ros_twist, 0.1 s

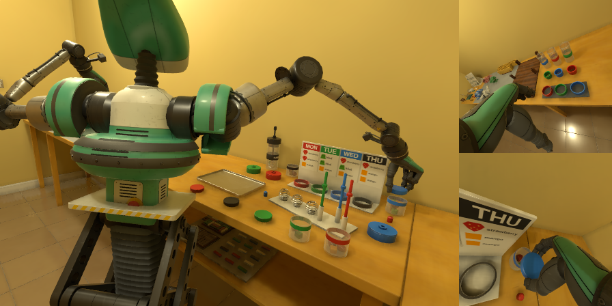R 250 -819 105, 0 0 -100, 39 -92 0, 52, tips 15 14 124, 24 81 125, 6 81 125, -10 42 56, -22 42 51. L 379 381 340, 0 0 -100, -100 0 0, 96, tips 15 12 123, 21 -106 124, 4 -106 125, -13 -107 122, -28 -104 102. Base. Camera -597 -325 408, 96 12 -25, 14 -99 5

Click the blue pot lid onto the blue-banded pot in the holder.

right_twist: {linear: {x: 0.043, y: -0.047, z: -0.065}, angular: {x: 0.00, y: 0.00, z: 0.00}}
right_gripper: {position: 0.037}
right_thumb: {thumb_x: 0.000, thumb_y: 0.000, thumb_z: 0.000}
right_index: {index_x: 0.000, index_y: 0.000, index_z: 0.000}
right_middle: {middle_x: 0.000, middle_y: 0.000, middle_z: 0.000}
right_ring: {ring_x: 0.000, ring_y: 0.000, ring_z: 0.000}
right_little: {little_x: 0.000, little_y: 0.000, little_z: 0.000}
left_twist: {linear: {x: 0.000, y: 0.000, z: 0.000}, angular: {x: 0.00, y: 0.00, z: 0.00}}
left_gripper: {position: 0.096}
left_thumb: {thumb_x: 0.000, thumb_y: 0.000, thumb_z: 0.000}
left_index: {index_x: 0.000, index_y: 0.000, index_z: 0.000}
left_middle: {middle_x: 0.000, middle_y: 0.000, middle_z: 0.000}
left_ring: {ring_x: 0.000, ring_y: 0.000, ring_z: 0.000}
left_little: {little_x: 0.000, little_y: 0.000, little_z: 0.000}
cmd_vel: {linear: {x: 0.000, y: 0.000}, angular: {z: 0.00}}
